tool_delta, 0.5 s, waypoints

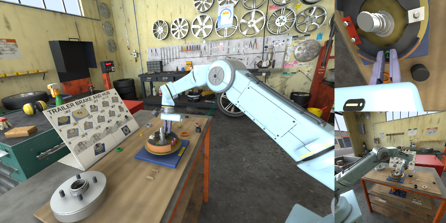R -33 358 677, -15 94 -31, -90 0 43, 11. Base. Camera 451, -3 36 93, 100 8 0

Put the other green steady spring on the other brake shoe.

R498500506500500500510 B500500500
